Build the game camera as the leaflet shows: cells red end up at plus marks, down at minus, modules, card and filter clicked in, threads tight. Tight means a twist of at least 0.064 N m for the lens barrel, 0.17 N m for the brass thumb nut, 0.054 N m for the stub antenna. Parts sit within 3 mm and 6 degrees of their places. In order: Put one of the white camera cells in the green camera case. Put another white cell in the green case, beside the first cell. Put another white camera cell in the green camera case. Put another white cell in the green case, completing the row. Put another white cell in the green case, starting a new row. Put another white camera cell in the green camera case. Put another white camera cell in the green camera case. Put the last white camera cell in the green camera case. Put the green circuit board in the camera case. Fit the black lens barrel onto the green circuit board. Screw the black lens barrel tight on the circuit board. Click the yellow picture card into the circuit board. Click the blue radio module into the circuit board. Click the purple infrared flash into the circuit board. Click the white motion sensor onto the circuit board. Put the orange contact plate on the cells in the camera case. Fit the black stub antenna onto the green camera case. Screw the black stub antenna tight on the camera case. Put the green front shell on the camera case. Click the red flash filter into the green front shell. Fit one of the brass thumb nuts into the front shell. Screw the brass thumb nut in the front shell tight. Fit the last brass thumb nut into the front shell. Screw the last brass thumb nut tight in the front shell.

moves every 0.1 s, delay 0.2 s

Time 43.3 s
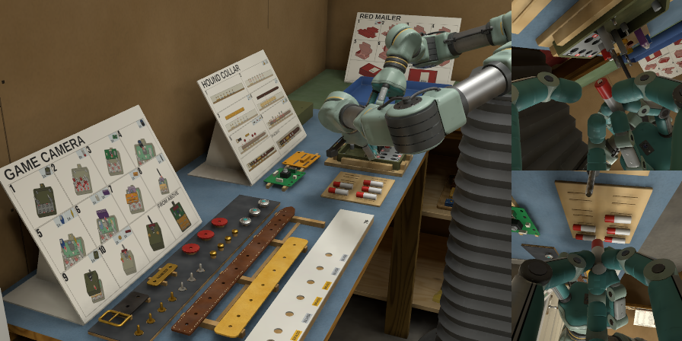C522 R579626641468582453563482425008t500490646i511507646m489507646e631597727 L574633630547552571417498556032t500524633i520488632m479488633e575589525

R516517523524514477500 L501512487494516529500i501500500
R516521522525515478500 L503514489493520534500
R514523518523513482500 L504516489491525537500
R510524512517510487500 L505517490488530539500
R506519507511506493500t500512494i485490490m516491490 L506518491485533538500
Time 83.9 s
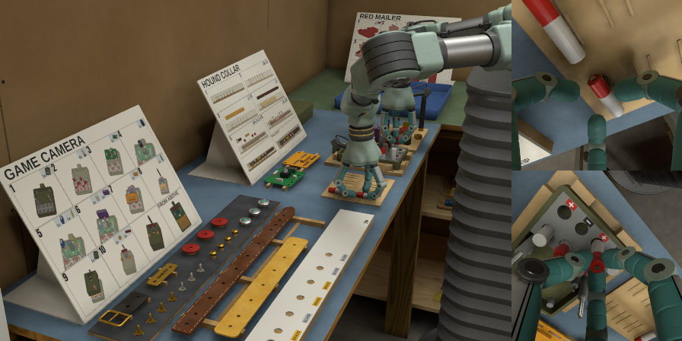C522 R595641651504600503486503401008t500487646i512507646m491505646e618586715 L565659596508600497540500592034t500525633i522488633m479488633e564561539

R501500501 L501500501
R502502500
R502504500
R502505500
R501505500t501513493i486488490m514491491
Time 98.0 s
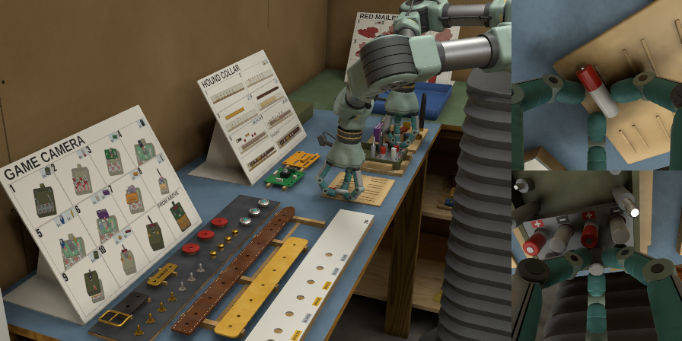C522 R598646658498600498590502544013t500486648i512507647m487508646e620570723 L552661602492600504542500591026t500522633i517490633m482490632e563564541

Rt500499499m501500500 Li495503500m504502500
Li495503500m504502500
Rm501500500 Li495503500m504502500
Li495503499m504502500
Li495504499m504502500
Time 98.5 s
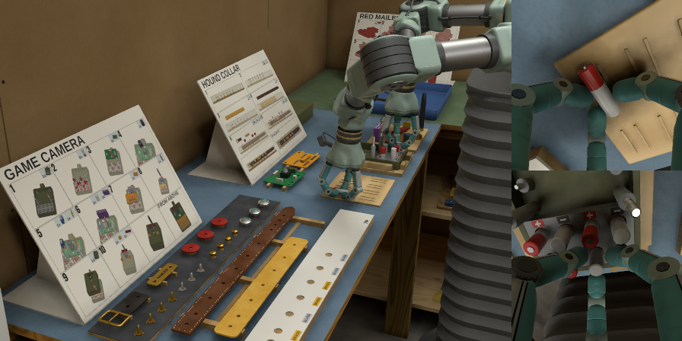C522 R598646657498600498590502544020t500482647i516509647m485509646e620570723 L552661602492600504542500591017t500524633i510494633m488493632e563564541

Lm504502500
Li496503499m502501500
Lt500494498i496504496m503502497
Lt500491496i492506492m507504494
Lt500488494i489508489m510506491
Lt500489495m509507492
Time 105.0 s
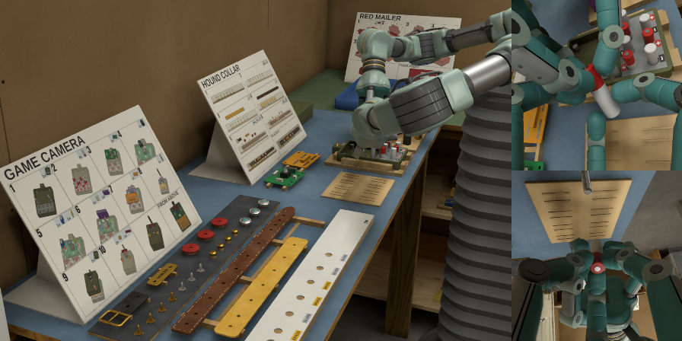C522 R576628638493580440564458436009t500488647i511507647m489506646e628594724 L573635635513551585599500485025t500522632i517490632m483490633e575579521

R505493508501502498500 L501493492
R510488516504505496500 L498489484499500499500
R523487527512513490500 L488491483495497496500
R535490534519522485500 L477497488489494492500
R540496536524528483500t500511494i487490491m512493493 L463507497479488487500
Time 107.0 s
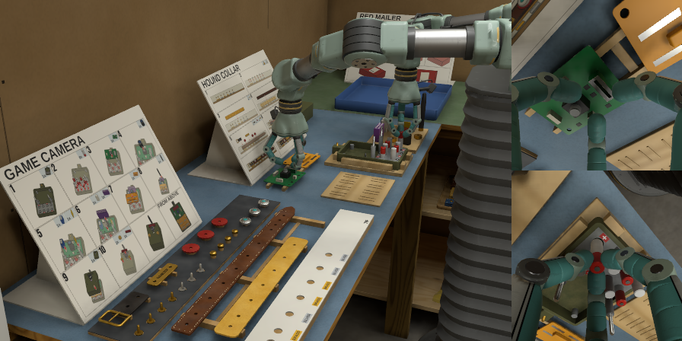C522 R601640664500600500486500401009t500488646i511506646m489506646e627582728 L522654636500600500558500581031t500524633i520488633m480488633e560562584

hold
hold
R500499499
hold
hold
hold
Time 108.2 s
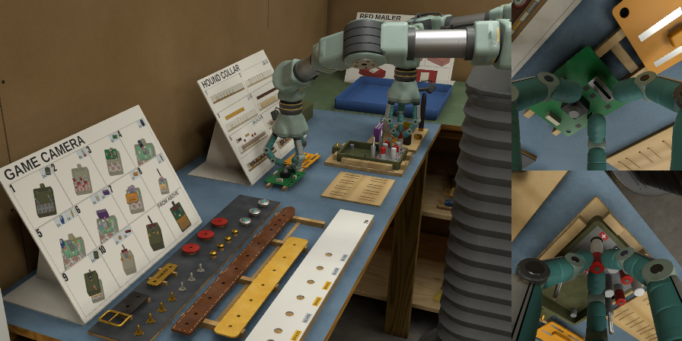C522 R600640663500600500486500401009t500488646i511506646m489506646e627582728 L522655636500600500559500581031t500524633i520488633m480488633e560563585

R501499500 L502505499500499500500
R501499500501500499500 L502505500
R501500500 L503505500
R501501499i489491493m510495495
R501503499
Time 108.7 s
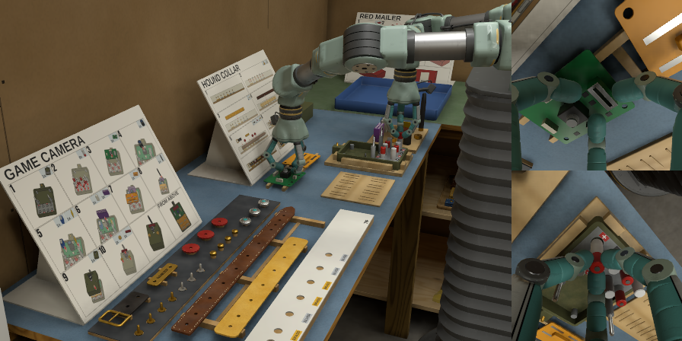C522 R600640663501600500486500401009t500488646i511506646m489506646e627582728 L522658636500600500558500582031t500524633i520488633m480488633e560565585

R501504499
R501505500
R501505500
R501505500
R501505500
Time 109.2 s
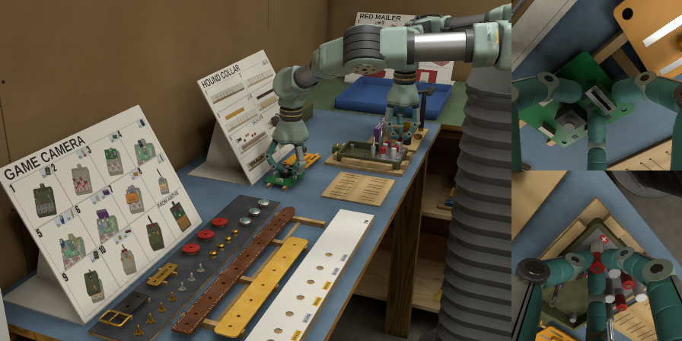C522 R600642663501600500486501401009t500488646i511506646m489506646e626583727 L522659636500600500558500582031t500524633i520488633m480488633e560566585

R501505500
R501505500
R501505500
hold
hold
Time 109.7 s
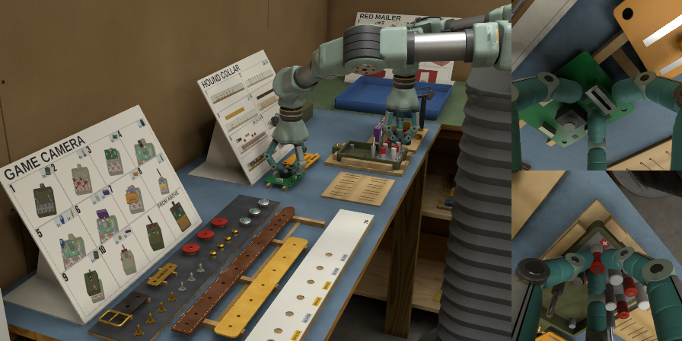C522 R600645663501600501486501401009t500488646i511506646m489506646e627585727 L522659636500600500558500582031t500524633i520488633m480488633e560566585

hold
hold
hold
L501498499
L501498498
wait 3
Rt500507497i491493495m507495496 L501500500
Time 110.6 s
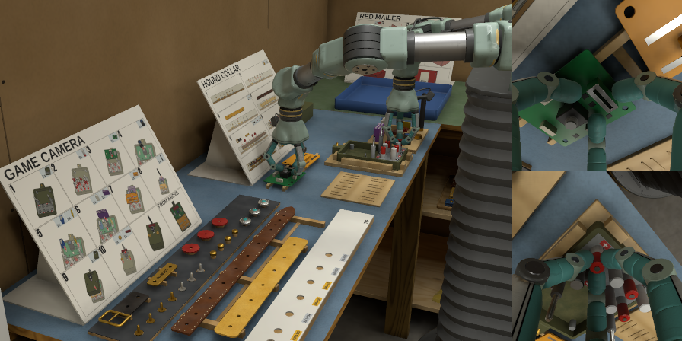C522 R600646663501600500486501401009t500488646i511506646m489506646e627586727 L522658635500600500558500582031t500524633i520488633m480488633e560566585

Rt500502499i497498499m503498499 L501501500t500495500i496502500m504502500
Rt500499500i501500500m499500500 L502501500t500494500m505503500
Rt500498500i502501500m498501500 Li496502500
Rt500497500i503502500m497502500 Lt500496500i496503500m505503500
Lt500501500i498501500m505503500
Rm498502500 Li501500500m505503500
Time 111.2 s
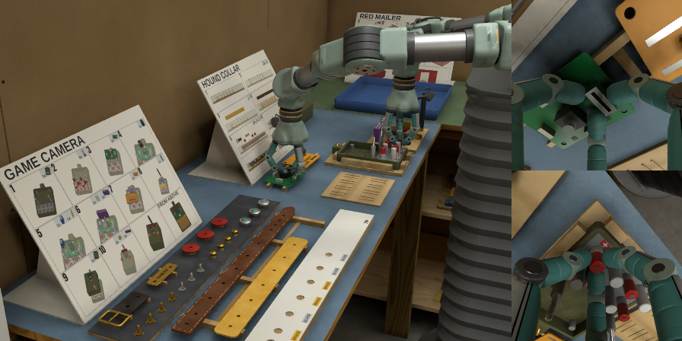C522 R600646663501600500486501401013t500485647i513507647m488507646e627586727 L522659635500600500558500582022t500518633i517490633m484491633e560566585

Lt500502499i501500500m505503500
Rm498501500 Lm505503500
Rm499501500 Lm505503500
Lt500498499i498501499m502501498
Lt500493497i492504495m506504494
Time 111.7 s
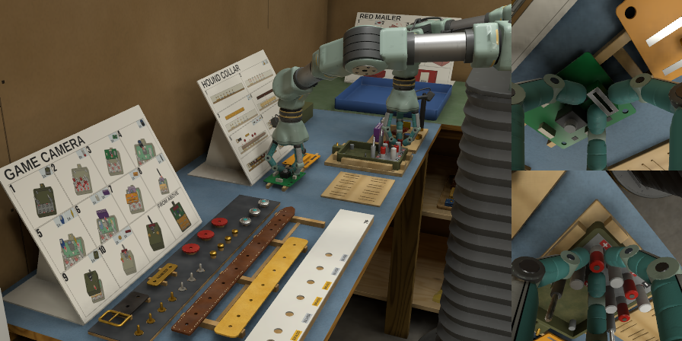C522 R600646663501600500486501401017t500484647i515508647m486508646e627586727 L522659635500600500558500582017t500520633i516491633m490495633e560566585

Lt500489494i488507491m510506490
R501498500 Lt500489494i488507492m511508490
R502490500500498500500 Lt500489494i492506495m510509491
R502482501500495500500t500496499i503502499m497502500 Li495505498m508510492
R503480504499490501500t500493500i506503500m494503501 Lm508511492
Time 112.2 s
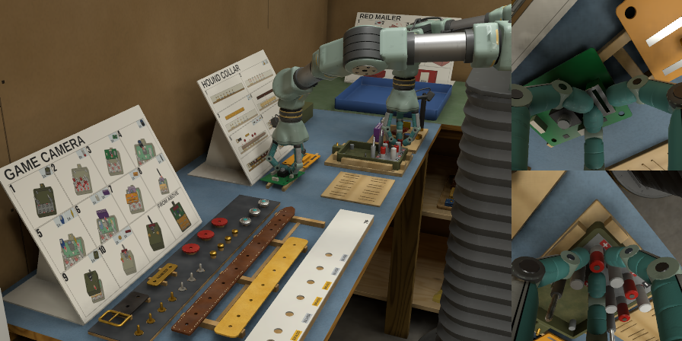C522 R600646663501600500486501401018t500484647i515508647m485509646e627586727 L522659635500600500558500582009t500517632i509493628m495494631e560566585

R504485508500484501500t500493500 Lm507511492
R507492513500476500500
R508496516500468500500
R509498518500461500500 Lt500489493i493505494m506512492
R509499520499455500500
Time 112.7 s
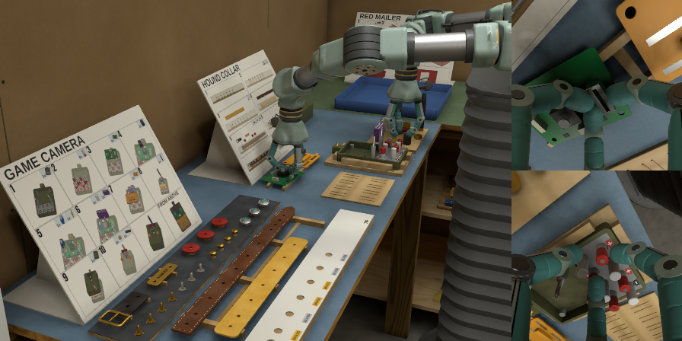C522 R602640667501600500509500400031t500476647i520511647m480512647e628580730 L522659635500600500558500582008t500517632i509493630m496494631e560566585

R510500520499450500500
R510501521500446500500
R510502520500444500500
R509502519500444500500 L502497499m505513492
R509502519500444500500 L503490500
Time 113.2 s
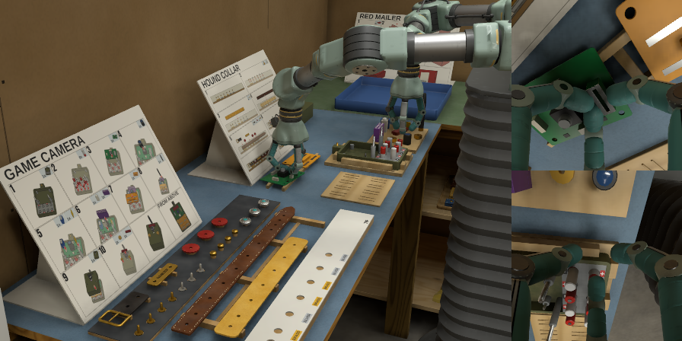C522 R605640675501600500573500432031t500476647i521511647m480512647e634572738 L522659635500600500558500582008t500517632i508493629m495494631e560566585

R509503520500444501500 L507481503
R510504520500446500500 L520477512500498501500
R510505520500449500500 L536478523499497501500
R509505518500456500500 L550482533499495501500
R509507516500463500500 L558485539499494501500
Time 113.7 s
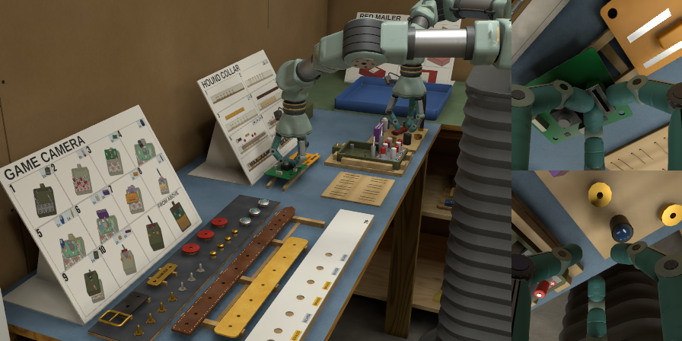C522 R609642684500600500600500510031t500476647i521511647m480512647e640564743 L526654638500600500557500582008t500517632i508493630m495494631e560562585

R507508513500471500500 L562487541499493502500m504514493
R505509509500477500500 L563489542499492502500
R503506505500486500500 L563489541499492502500
L563491540499492501500
L560493538499493501500
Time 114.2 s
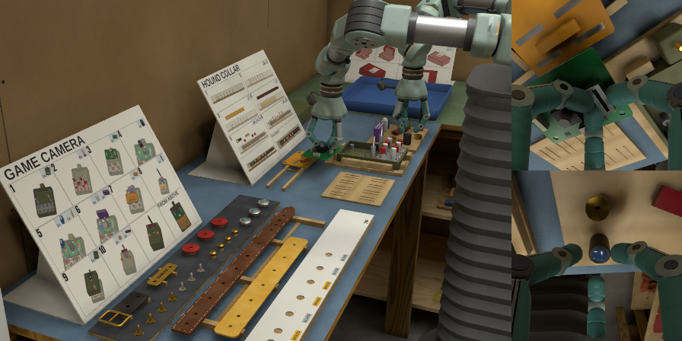C522 R612646691500600500583500556031t500476647i521511647m480512647e644561747 L551648655497600498548503587008t500517632i508493630m495494631e562554594

L554497535500494501500
L539505525
L525511515500498500500
R500499498 L511510505
hold
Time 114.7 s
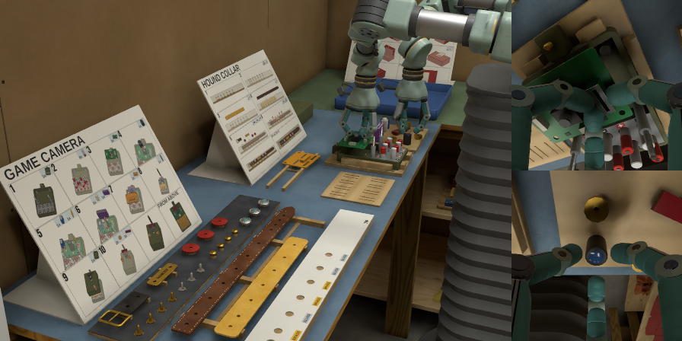C522 R612647691500600500581500559031t500476647i521511647m480512647e645561747 L574647671495600497541505591008t500517632i508493630m495494632e569552611

hold
hold
hold
hold
Lt500488492m503514493
hold
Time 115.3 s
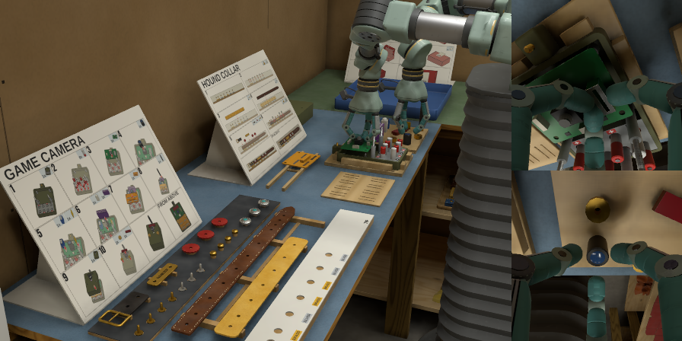C522 R612647691500600500581500559031t500476647i521511647m480512647e645561747 L576650672496600497540505592008t500517632i508493630m495494632e570554614

R500498497 L499499498
Re498498499
hold
L501498498
R501499499
hold
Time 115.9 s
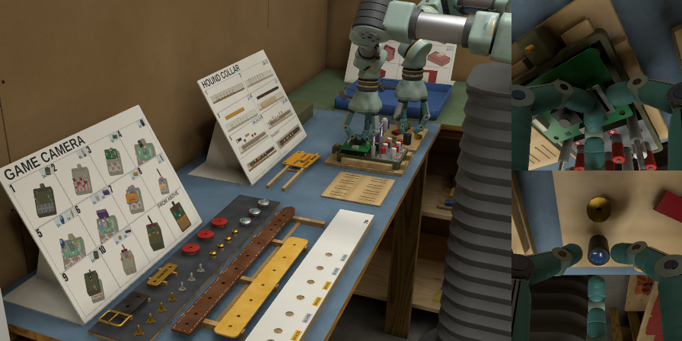C522 R612646691500600500581500559031t500476647i521511647m480512647e644561746 L575650672496600497540505592008t500517632i508493630m495494632e570554613

R501500499
R501502499 L501499499501500501500
R501504499 L501500499
R502506499 L502500498501501501500
R502506499 L502500498
R502506499 L502500498500501501500
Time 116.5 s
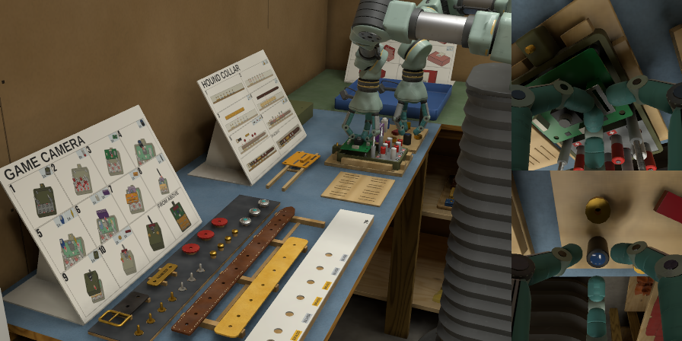C522 R612648691500600500581500559031t500476647i521511647m480512647e644561746 L575650672495600497540504592008t500517632i508493630m495494632e570554613

R501505499
R501505499 L502500499
R501504499
hold
L500500499
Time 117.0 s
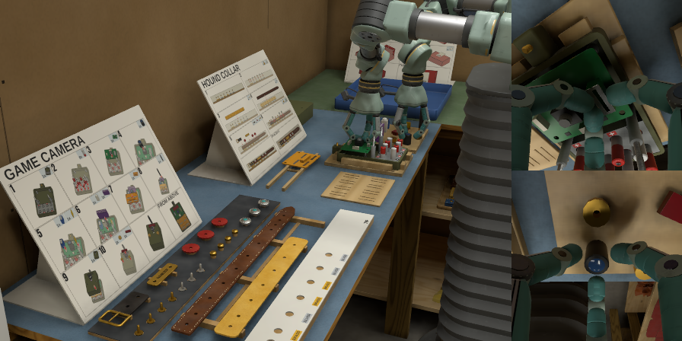C522 R612651691500600500581500559031t500476647i521511647m480512647e644564746 L576651671494600497541505591008t500517632i508493630m495494632e570554614

L500502499
L501504499
L501505498
L501505498
L501505498
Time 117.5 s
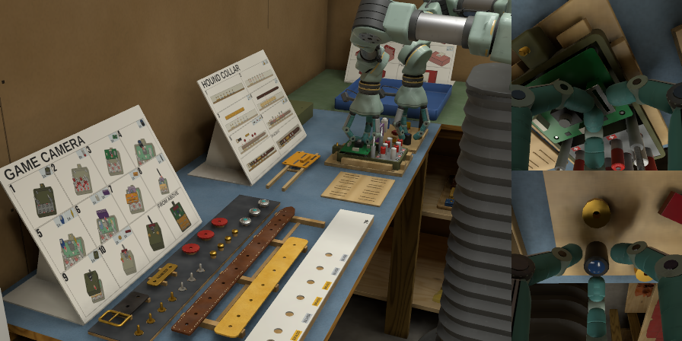C522 R613651691500600500581500559031t500476647i521511647m480512647e644564746 L576652672494600497541505591008t500517632i508493630m495494632e570555614

L501504499
L501504499
L501503499
L501498499
hold
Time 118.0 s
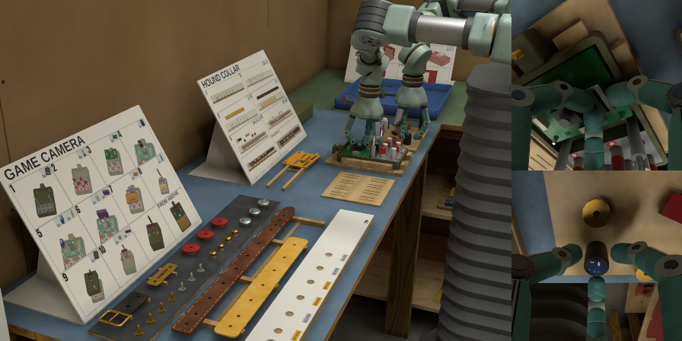C522 R613651691500600500581500559031t500476647i521511647m480512647e644564746 L576654672494600498541505591008t500517632i508493630m495494632e570557614

hold
hold
L501499498
hold
Lt500490493i495505495m502512495
Lt500496497i498502498m502504498
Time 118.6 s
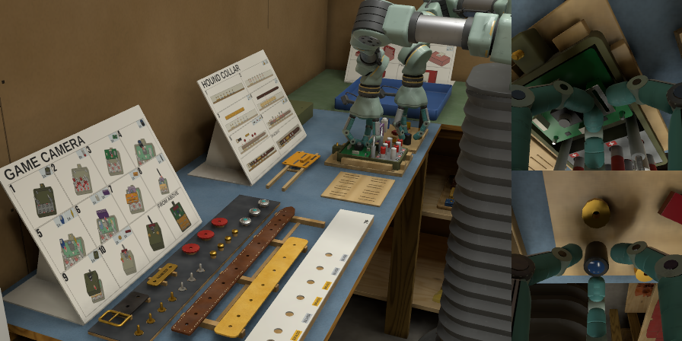C522 R613651691500600500581500559031t500476647i521511647m480512647e644564746 L576654672494600498541505591008t500517632i508493630m495494632e570557614

R500500499t500503500i497499500m503499500 Lt500501500i501500500m499500500
Rt500505500i495497500m505497500 Lt500502500i502499500m498499500
R501500498t500505500i495497500 Lt500503500i503498500m497498500
Rt500505500i495497500m505497500 Lt500504500i504498500m496498500
Rt500505500i494497500m505497500 Lt500506500i507497501m488495500
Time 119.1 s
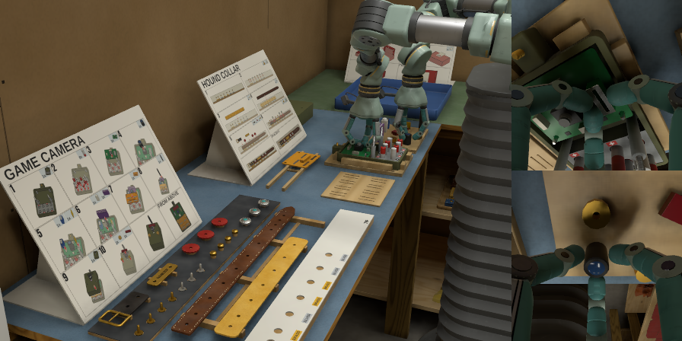C522 R612652691500600500581500559025t500479647i518510647m482510647e644564746 L576654671494600498541505591011t500519632i509492630m494493632e570557614

Rt500502499i496498498m503498498 Lt500507501i507498502m489496501
Rt500507496i490495494m509495494 Lm491498501
Rt500512494i484491490m515491491 Lt500505502i503499502
Rt500513493i483490490m517491490 L501498500
L500491499t500505503i501500501
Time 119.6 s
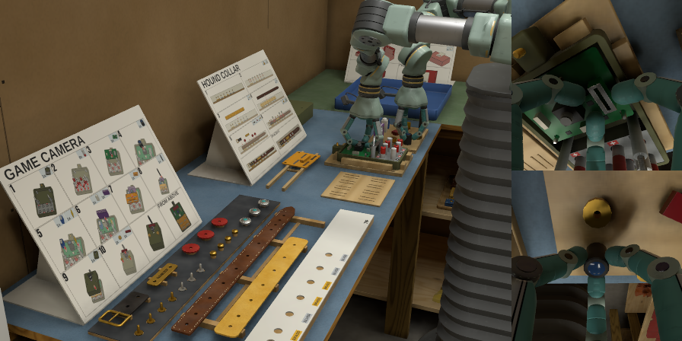C522 R613652691500600500581500559019t500482646i515509647m485509646e644564746 L576654671494600497541505591027t500523631i517490631m482489632e570557614

Rt500512494i484491491 L499481498501499500500
Rm516491491 L488474487501492500500t500502502
L475472472502484500500t500495500
L460475456502472499500t500494499
L451478447503463499500
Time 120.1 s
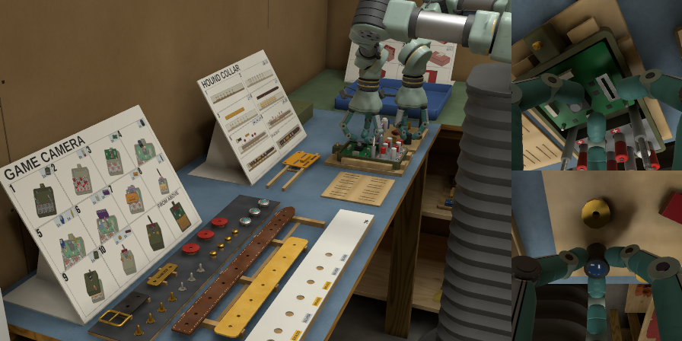C522 R613652691500600500581500559018t500483646i515508646m485509646e644564746 L573648670494600498536504593031t500528634i518490632m482489633e569553612

L446481442502456498500
R500499499 L445482441502453498500
L446483442502454498500
R501498500 L448483444502458498500
R500491499500499501500 L456485452501468499500
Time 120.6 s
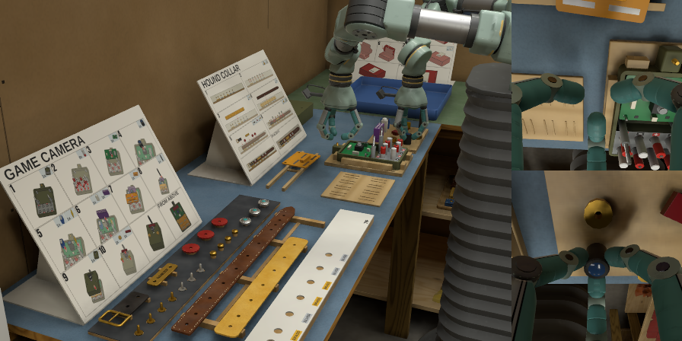C522 R612652691500600500581500559018t500483646i515508646m485509646e644564746 L551639646497600499477500597027t500522633i518490632m482489633e561548587

R498482497500498501500 L466488462500478499500
R487472490500494500500 L480493477
R474466482500489500500 L491496489500495500500
R460463473500483500500 L498498497500499500500
R453463468500479500500
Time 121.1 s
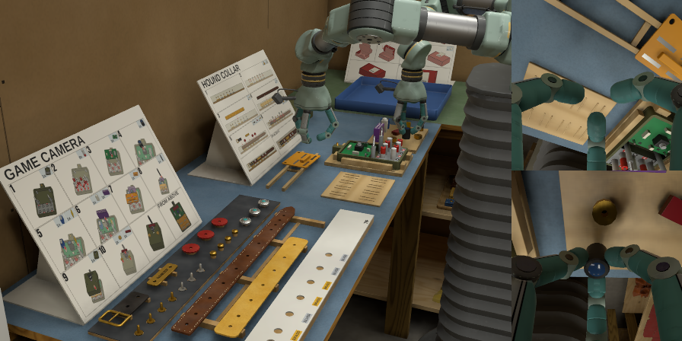C522 R610645689500600500578500562018t500483646i515508646m485509646e643561746 L535634629500600500442500581027t500522633i518490632m482489633e560547570

R449464465500475500500
R449466464500474500500
R453472467500475501500
R459479471499479501500
R466491477499483501500
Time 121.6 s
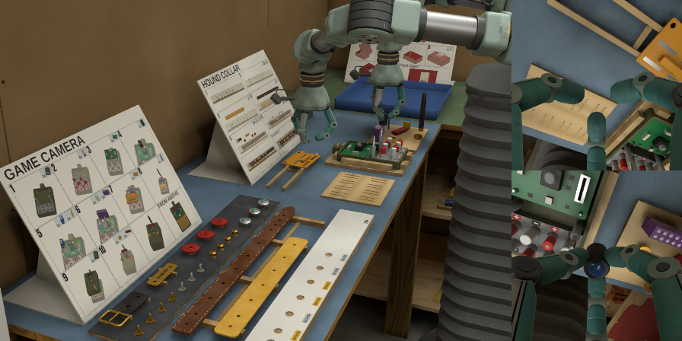C522 R588630675500600500553500585018t500483646i515508646m485509646e628549732 L534634629500600500441500581027t500522633i518490632m482489633e560547569

R472503481500487500500
R479518486500488500500
R485529489500489501500
R492532494500491501500
R497529497
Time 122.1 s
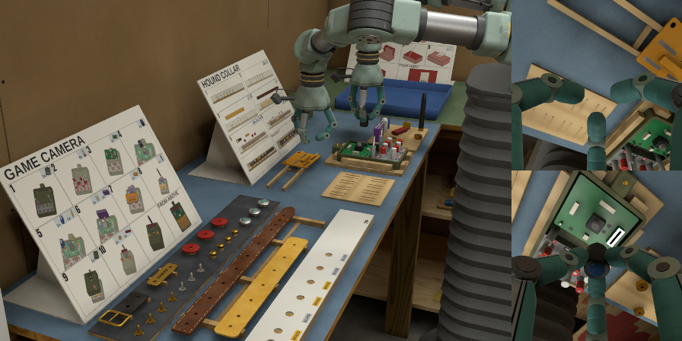C522 R574631666501600500531500595018t500483646i515508646m485509646e617548718 L534634629500600500441500581027t500522633i518490632m482489633e560546569

R500518500500497501500
hold
hold
R502499500
hold
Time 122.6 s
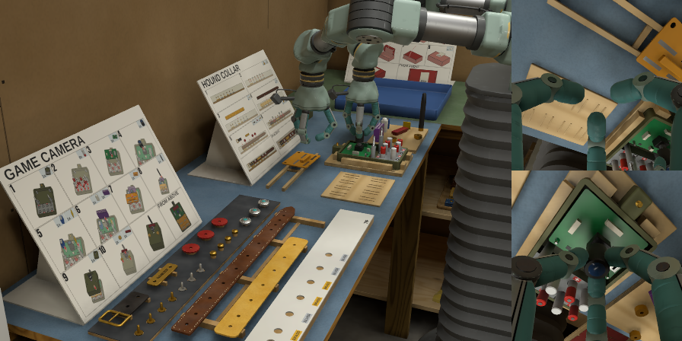C522 R572640665500600500524500597018t500483646i515508646m485509646e615555715 L534634629500600500442500581027t500522633i518490632m482489633e560546569

hold
hold
L502499501
R502499501 L503499502
hold
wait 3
